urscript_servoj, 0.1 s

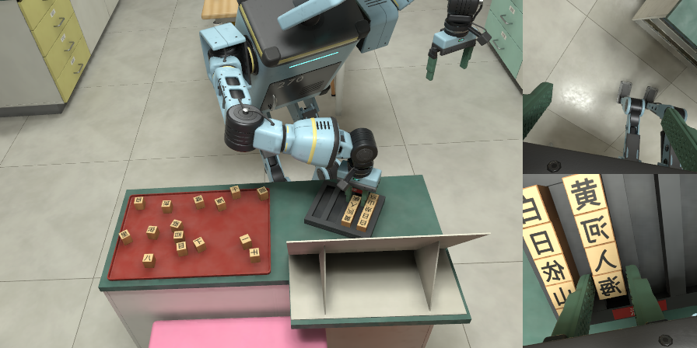R joints 125 17 -103 85 -87 79 116, 549 -60 42, -1 -1 -100, -76 -65 1, 33. L joints 16 129 33 117 128 -82 42, 413 312 282, 0 0 -100, 0 -100 0, 110. Torso joints 313. Base. Camera 1286 -592 1056, -67 23 -71, 40 91 -8
servoj([2.1855, 0.3028, -1.7905, 1.4832, -1.5161, 1.3765, 2.0285]) # right
rq_move(178) # right
servoj([0.2808, 2.2553, 0.5811, 2.0452, 2.2344, -1.4366, 0.7339]) # left
rq_move(0) # left
set_torso([0.313])
set_base([0.000, 0.000, 0.0000])

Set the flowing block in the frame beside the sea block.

servoj([2.2092, 0.3076, -1.7749, 1.4921, -1.4976, 1.4010, 2.0296]) # right
servoj([0.2818, 2.2548, 0.5810, 2.0461, 2.2344, -1.4369, 0.7342]) # left
set_base([0.000, 0.000, -0.0001])
